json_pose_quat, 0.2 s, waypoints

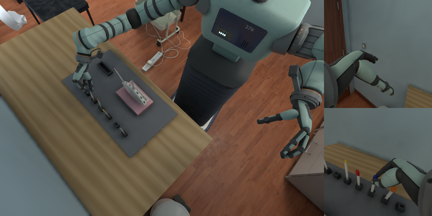R 567 -392 115, 16 53 -83, 98 -20 6, 0, tips 13 32 104, 13 47 105, 5 34 57. L 467 227 394, 72 -43 -54, -66 -67 -35, 81, tips 13 10 103, 18 -89 104, 3 -89 105. Base. Camera 736 29 829, -36 -16 -92, -55 83 8
{"right": {"position": [0.567, -0.392, 0.115], "rotation": [0.158, -0.736, -0.612, -0.242], "gripper": 0.000, "thumb": [0.013, 0.032, 0.104], "index": [0.013, 0.047, 0.105], "middle": [0.005, 0.034, 0.057]}, "left": {"position": [0.467, 0.227, 0.394], "rotation": [0.025, 0.779, -0.407, 0.477], "gripper": 0.081, "thumb": [0.013, 0.010, 0.103], "index": [0.018, -0.089, 0.104], "middle": [0.003, -0.089, 0.105]}, "base": [0.000, 0.000, 0.000]}

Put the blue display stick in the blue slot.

{"right": {"position": [0.566, -0.392, 0.130], "thumb": [0.014, 0.039, 0.102], "index": [0.014, 0.041, 0.103]}}
